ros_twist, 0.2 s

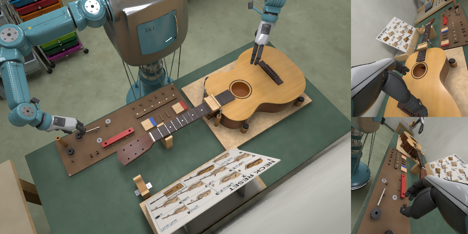R 355 -526 132, 0 1 -100, 48 88 1, 27, tips 15 26 124, 24 68 126, 6 68 126. L 461 303 229, 0 0 -100, -71 71 0, 96, tips 15 12 123, 21 -106 124, 4 -106 125. Base. Camera 919 -389 1089, -38 24 -89, 52 85 0

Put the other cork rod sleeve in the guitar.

right_twist: {linear: {x: -0.084, y: -0.204, z: -0.024}, angular: {x: -0.02, y: -0.01, z: -0.06}}
right_gripper: {position: 0.027}
right_thumb: {thumb_x: 0.000, thumb_y: 0.000, thumb_z: 0.000}
right_index: {index_x: 0.000, index_y: 0.000, index_z: 0.000}
right_middle: {middle_x: 0.000, middle_y: 0.000, middle_z: 0.000}
left_twist: {linear: {x: 0.000, y: 0.000, z: 0.000}, angular: {x: 0.00, y: 0.00, z: 0.00}}
left_gripper: {position: 0.096}
left_thumb: {thumb_x: 0.000, thumb_y: 0.000, thumb_z: 0.000}
left_index: {index_x: 0.000, index_y: 0.000, index_z: 0.000}
left_middle: {middle_x: 0.000, middle_y: 0.000, middle_z: 0.000}
cmd_vel: {linear: {x: 0.000, y: 0.000}, angular: {z: 0.00}}
